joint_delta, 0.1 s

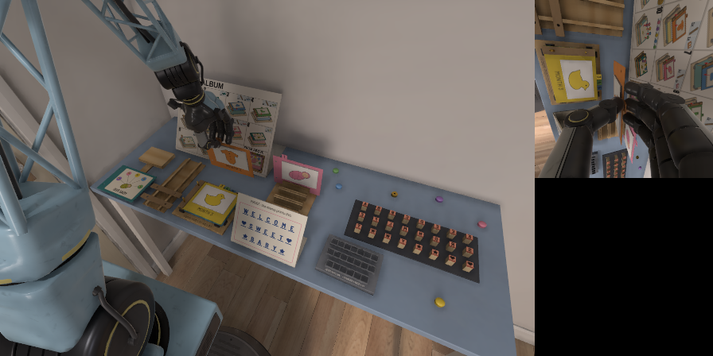R joints -9 16 6 127 -21 23 38, 618 112 1012, 29 -4 -96, 95 -9 30, 0, tips 0 -11 175, 30 9 178, 0 9 178, -30 9 178. Torso joints 507. Base. Camera 51 -281 1540, 63 26 -73, 34 -94 -4

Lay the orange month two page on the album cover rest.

R459530517451521553532500t500506498i500497499m500496498r500497499 B500500500
